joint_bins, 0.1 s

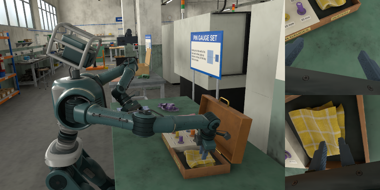R joints 85 36 -94 52 -69 77 -164, 602 -260 78, 0 34 -94, -6 -94 -33, 24. L joints 112 15 -106 134 -127 66 -86, 346 -58 188, 53 -42 -74, -63 -78 -2, 110. Torso joints 365. Base. Camera 210 -1159 634, 13 96 -26, 99 -14 -5

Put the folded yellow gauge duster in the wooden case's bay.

135 134 125 147 122 129 143 56 128 128 128 128 128 128 128 255 128 128 128 128
